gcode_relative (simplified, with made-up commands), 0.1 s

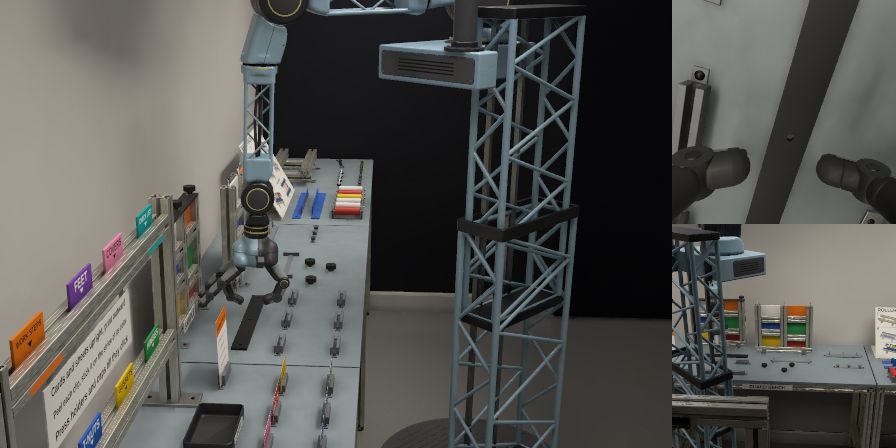R 322 512 834, 4 4 -100, 55 83 6, 46, tips 0 -36 158, 30 125 157, 0 33 160, -30 124 157. Base. Camera -1246 1716 1621, 70 -66 -28, -69 -73 1

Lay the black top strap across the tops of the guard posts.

G91 G1 X0.9 Y0.3 Z-1.0 A-0.4 B0.6 C-3.0 S46.9
